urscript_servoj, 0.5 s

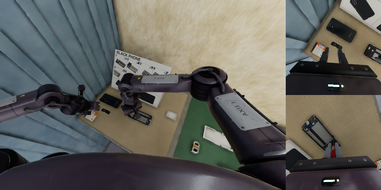R joints 82 -5 -105 78 -75 -5 138, 406 97 907, 0 0 -100, -59 81 0, 10. L joints 70 89 -91 133 -53 -33 -52, 405 322 970, 45 4 -89, 9 -100 0, 30. Torso joints 813. Base. Head 5 54. Camera 129 10 1514, 58 5 -81, 9 -100 0
servoj([1.4393, -0.0924, -1.8288, 1.3613, -1.3005, -0.0792, 2.4008]) # right
rq_move(231) # right
servoj([1.2283, 1.5567, -1.5935, 2.3217, -0.9249, -0.5745, -0.9097]) # left
rq_move(186) # left
set_torso([0.813])
set_base([0.000, 0.000, 0.0000])
set_head([0.0886, 0.9422])

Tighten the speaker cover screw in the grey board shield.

servoj([1.5810, -0.1453, -2.0008, 1.4045, -1.1458, 0.0738, 1.4204]) # right
rq_move(255) # right
servoj([1.2259, 1.5567, -1.5958, 2.3209, -0.9197, -0.5771, -0.9129]) # left
set_torso([0.814])
set_base([0.000, 0.000, -0.0003])
set_head([0.0911, 0.9425])
